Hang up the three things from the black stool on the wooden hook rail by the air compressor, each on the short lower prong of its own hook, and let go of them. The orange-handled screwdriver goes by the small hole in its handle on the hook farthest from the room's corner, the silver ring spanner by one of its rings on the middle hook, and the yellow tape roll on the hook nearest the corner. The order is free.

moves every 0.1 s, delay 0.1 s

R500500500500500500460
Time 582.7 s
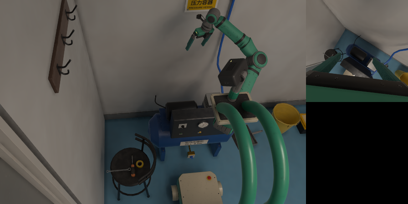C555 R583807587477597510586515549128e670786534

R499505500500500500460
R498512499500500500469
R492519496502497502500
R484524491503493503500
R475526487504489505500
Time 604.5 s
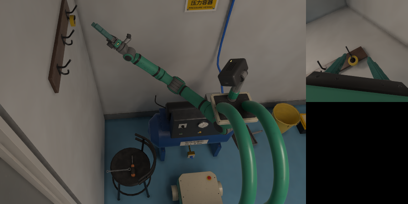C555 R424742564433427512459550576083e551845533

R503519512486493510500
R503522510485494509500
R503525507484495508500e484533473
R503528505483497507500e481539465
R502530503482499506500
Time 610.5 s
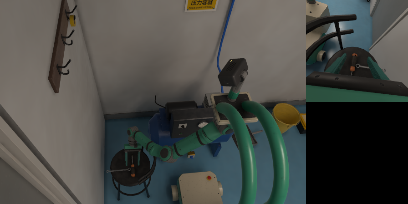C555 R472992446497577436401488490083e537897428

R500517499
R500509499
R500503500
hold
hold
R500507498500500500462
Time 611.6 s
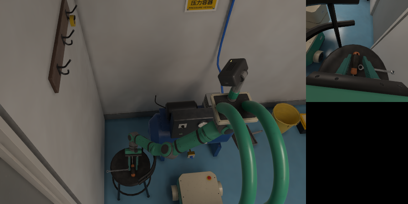C555 R472999442497576435401489491045e539901438

R500519499
R500514499
R500508500
hold
hold
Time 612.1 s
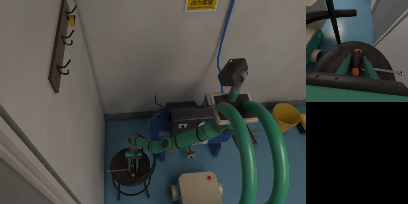C555 R472999441497576435401489491045e540902447

R500500500
R500500500500500501460
R500500500500500501460
R500500499500500500467
hold
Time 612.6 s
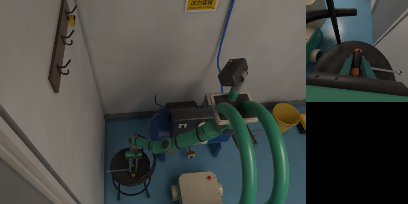C555 R472999442496576435401488491033e540903446

hold
hold
R500490501
R500480501e497495475
R500470500
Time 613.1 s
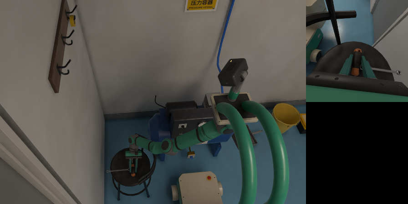C555 R472999442496576435401487492033e540902444

R500465499
R500469499
R500478500
R500488500
hold
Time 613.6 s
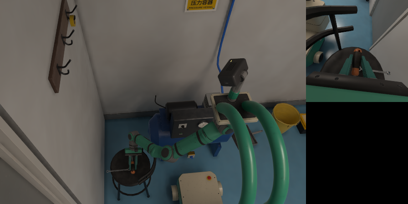C555 R472998441496576435401488491033e539899430

hold
hold
R499491501
R499482502
R499474502
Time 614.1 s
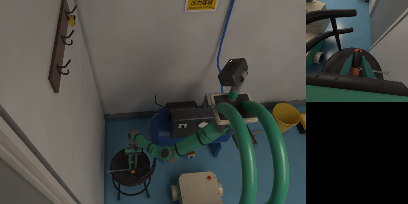C555 R472995442496576435401488491033e538899429

R499467503
R497458504500500500500e493486484
R496452504500501500500e491482483
R495449505501501500500e491482484
R494448505502501500500e491482486
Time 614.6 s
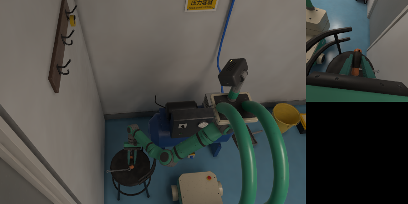C555 R471973444494577436401487493033e536893420

R491448504502502500500e490479485
R488449505504504501500e484467483
R483451505506505502500e479452478
R479453504509506502500e480444475
R475458504512508502500e486444473
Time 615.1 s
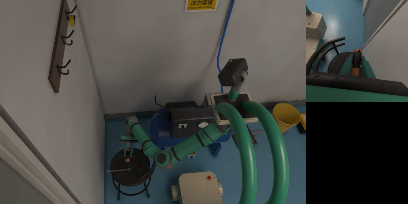C555 R464945447487581443401484500033e528876409

R471463504514509503500e496458473
R469470504515510504500e505477474
R469476503515510505500e510488475
R469479503515510506500
R469480503515511506500e514504480
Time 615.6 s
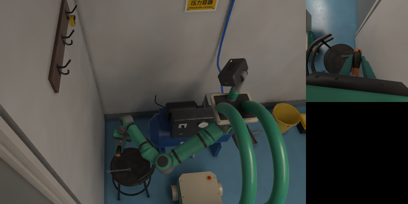C555 R448928449474592470403477512033e526857396

R469481503515511507500
R469480502515510507500
R470476503514511508500
R471472503513511509500
R473464503511511509500
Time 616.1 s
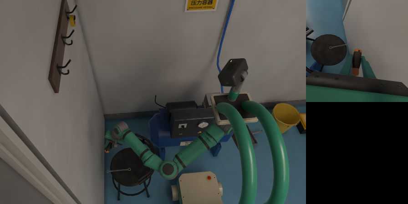C555 R432916451460592502411461523033e532858387

R475457504509511510500
R482451504505510510500e503485490
R490447504500508510500e500478490
R497446505496506509500e498474493
R501447505493505507500e496471495
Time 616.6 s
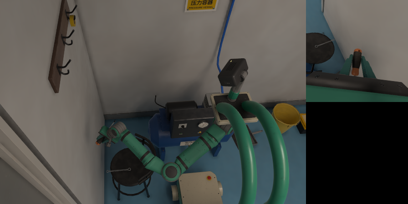C555 R422890453447583518425444535033e534852382

R504447504492505506500e496468496
R507447505490505506500e496466497
R509447505489504506500e496463499
R510448505489503506500e496461500
R511448504488503506500e497460502
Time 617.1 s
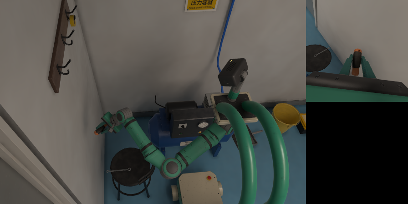C555 R425860455437577508436443551033e532833380

R512448504487503505500e497459504
R513448505487503505500e498458506
R513448505487504505500e500458507
R513448504486504505500e501458508
R513449504486503505500e503459509
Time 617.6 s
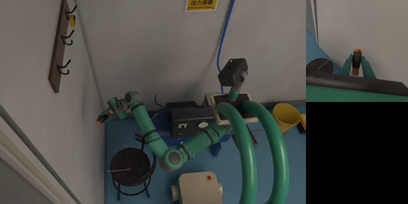C555 R432831458429570495446451568033e532811382

R514448505487503505500e504459510
R514448506487504504500e506459511
R514448506486504504500e507461511
R513447505487504505500e509463511
R512447505488504505500e505474511
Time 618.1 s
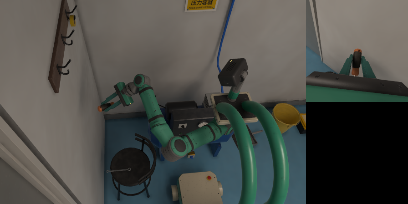C555 R440803460422560483456466583033e534788387

R511447505488504505500e501483511
R509447506489505506500e505480509
R508445505490505507500e509477507
R507445504492506507500e503490505
R505446503495507508500e502496501
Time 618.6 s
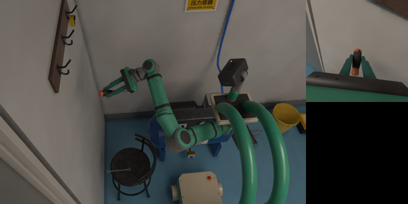C555 R446772463414547480467480592033e538775392

R502447501500508511500e501505495
R501447498505508513500e498514491
R498453492509508513500
R494458490510508513500
R483461489509507511500
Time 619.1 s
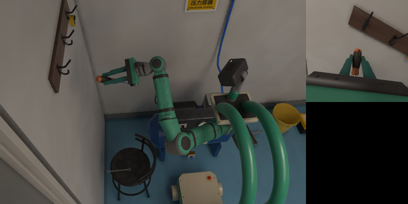C555 R446745461404529496486469594033e538778389

R473464491507505509500
R470471494504503507500
R472479496502502504500
R478485498
R485490499e499494506
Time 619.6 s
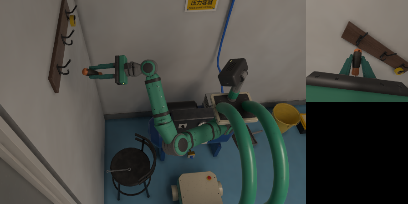C555 R432729458402518505497459591033e535782390

R493495500e501496502
hold
R500500500
hold
R499499500
R494496500499501499500
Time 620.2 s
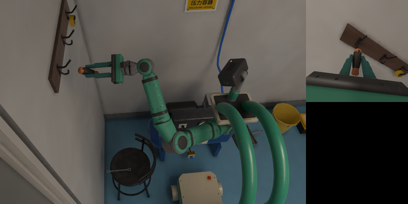C555 R429727457402517505497459591033e535780392

R489492499499501497500
R485489498499500496500
R482488497499500496500e492491522
R483489499499500497500e488497523
R487492499e491499517
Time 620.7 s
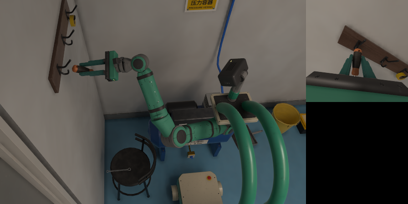C555 R423722457403523506496461592033e533776400

R494496499
R498499499500500500500
hold
hold
hold
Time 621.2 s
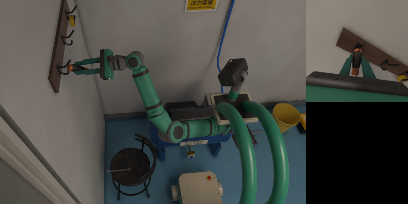C555 R419720456403525506496462592033e530776404

Re491509508
R500499501e482519516
Re480521521
Re481520523
Re482519524
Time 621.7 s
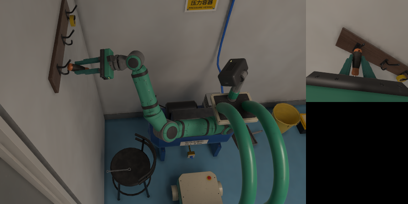C555 R419720457403525506496461592033e525782410

Re484518526
Re485516527
R499501500499499499500e491508520
R498501499499499498500e498499510
R497501499500500497500
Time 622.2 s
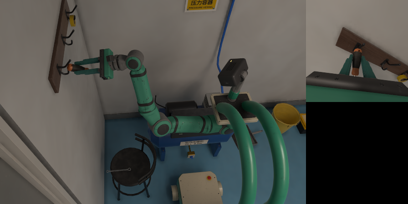C555 R419721456404526506495462592033e517790423

R498501500501500496500
R498501500501500493500
R498500501501500490500
R498500501501500489500
R498500500501500490500
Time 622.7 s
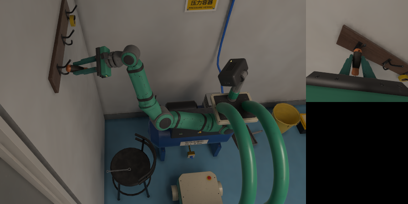C555 R417721456408539506490462592033e519782428

R498499499501500491500
R498500500501499491500
R498502500501499493500
R498504500500500496500
R498505500500500498500
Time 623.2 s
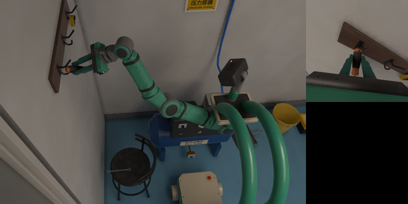C555 R417722456416553507484463591033e527766437

R499504500500500499500
R499505500
R499505500
R498504501
R499504500
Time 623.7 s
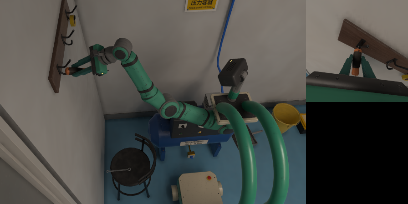C555 R416725456416554507483463592033e526767436

R499504500500500501500
R499503500
R499502500
hold
hold
R499503500
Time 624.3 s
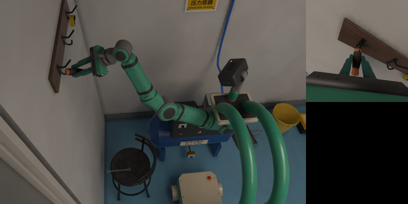C555 R415726456415553507484463592033e524770435

hold
hold
R499503500
hold
hold
R500500500500500500500
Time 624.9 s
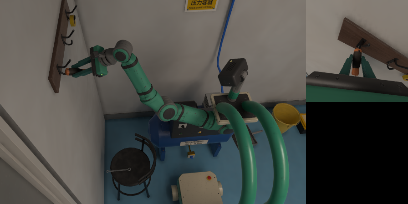C555 R415726456415553507484463592033e524771435

hold
hold
hold
R500500500500500500521
hold
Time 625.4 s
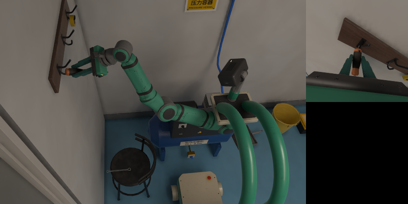C555 R415726456415553507484463592033e524771435

hold
hold
hold
hold
R507498501500500498500
R516496500
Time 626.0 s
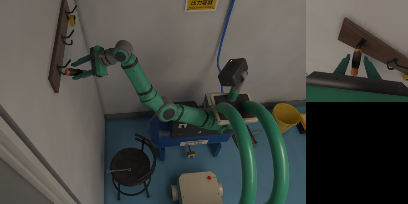C555 R416726456415553507484463592054e524771435

R525492500
R531489499501499500500
R539483498502499500500
R542480493503499501500
R534478484507500505500
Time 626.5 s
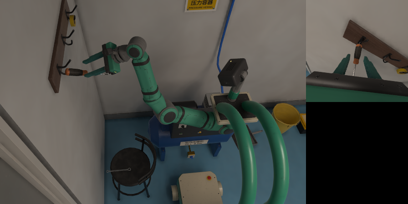C555 R432719455415553507483461591054e524771430

R517479474511501508500
R493487466513502508500
R475497465514503509500
R465510465516502508500
R464518468517501507500
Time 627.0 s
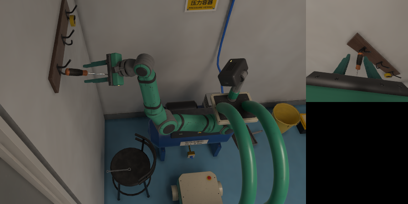C555 R432713439409537520493440579054e523778419

R466528474517499504500
R471536478517496502500
R477543484517495500500
R482548488517494498500
R487551492517492497500
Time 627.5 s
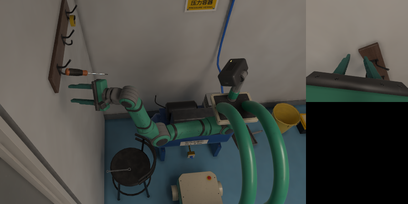C555 R416732427407526526492417555054e516801414

R492553496516492496500
R496554499514492495500
R499554500514491494500
R500554502514491493500
R502554503513491493500
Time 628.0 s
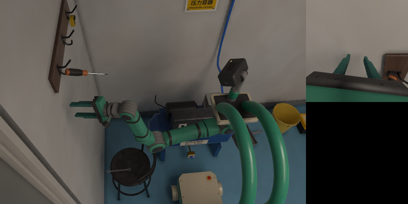C555 R413762425406528518477406526054e512831418

R504554503513491493500
R505554504513491493500
R505555504513491493500
R506554506512490493500
R507554506512490492500
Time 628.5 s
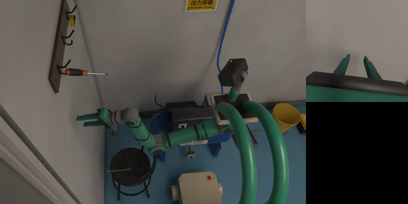C555 R415792427407536510463407496054e514855426

R508554507512491492500
R509554507512491492500
R509553507512490493500
R509554506512490493500
R510554507512490493500
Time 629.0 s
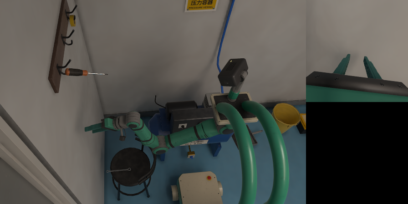C555 R420822431412547503455417467054e521875435

R511554507512490492500
R511554508512490492500
R511553507511490493500
R511553508511491493500
R512554507511490493500e521525509
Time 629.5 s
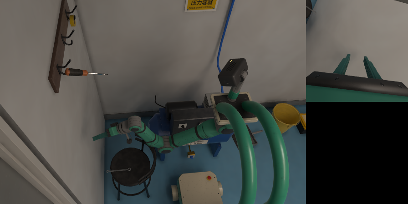C555 R426852434419559499453434441054e531892444

R512553507511490493500
R512553506511490493500
R512554506511491492500
R513554504510491492500
R513553504509490493500
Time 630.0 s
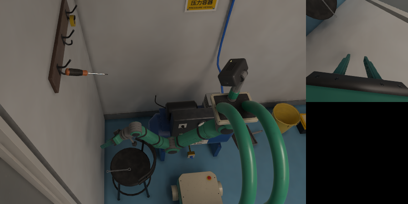C555 R433882438428570498458455421054e544906449

R513553502509490493500
R513554500508491492500
R513554497507491492500
R512553497506491491500
R510553497505491491500
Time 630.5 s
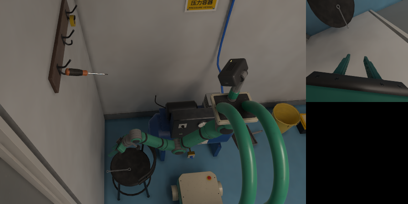C555 R440913437440580497469473409054e556916452

R507554499504491491500
R505554503504491492500
R504554507505491493500
R503553508505490493500
R502553510505489493500e505503501
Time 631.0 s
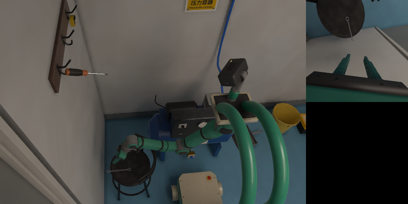C555 R443943439454589495483486403054e563920453

R501552511505490494500
R501552510505490495500
R500552511505491496500
R500552509504491496500
R500551508504493497500
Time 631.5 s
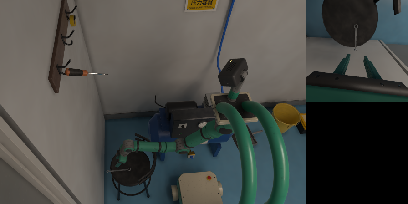C555 R444973444465594496501496400054e564921455

R499549506503495498500
R499543502502496499500
R499535501
R499525500501499501500
R499516500
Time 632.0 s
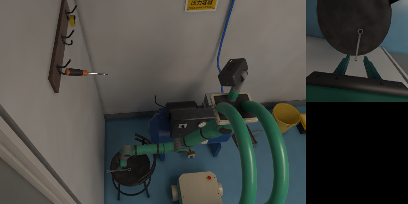C555 R443997447469595497509500400054e562919455

R500508500
hold
hold
hold
R499508499500500500482
R498517499
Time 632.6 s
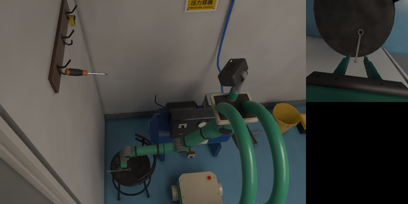C555 R443999447468595498509501400054e562919455

R497522500
R497524500
R498525500
R498523500500500500500
R499520499
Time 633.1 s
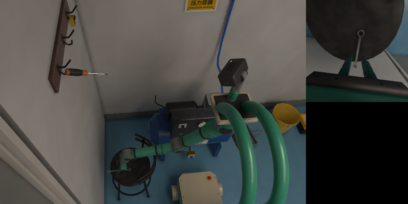C555 R442999446468595498509501400036e557916454

R500515500
R500508500
hold
hold
hold
R501501500500500500464
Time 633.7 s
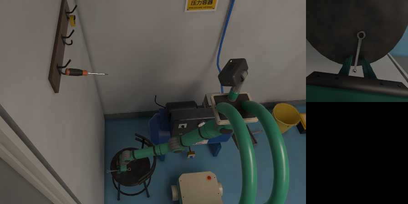C555 R441999446468595497509500400036e553914454

hold
hold
hold
hold
hold
hold
